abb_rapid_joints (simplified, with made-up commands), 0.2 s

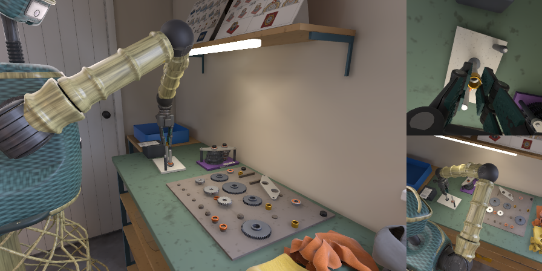R joints 121 -1 59 101 -60 -58 -4, 601 229 131, 0 1 -100, 100 -3 0, 18. Torso joints 644. Base. Camera 235 -998 499, 42 87 -26, 90 -43 0
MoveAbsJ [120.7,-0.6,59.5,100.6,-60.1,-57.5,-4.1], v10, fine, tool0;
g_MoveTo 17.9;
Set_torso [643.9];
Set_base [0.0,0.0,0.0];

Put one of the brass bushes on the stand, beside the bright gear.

MoveAbsJ [120.5,-0.7,59.1,100.7,-60.4,-57.1,-4.0], v30, fine, tool0;
g_MoveTo 0.0;
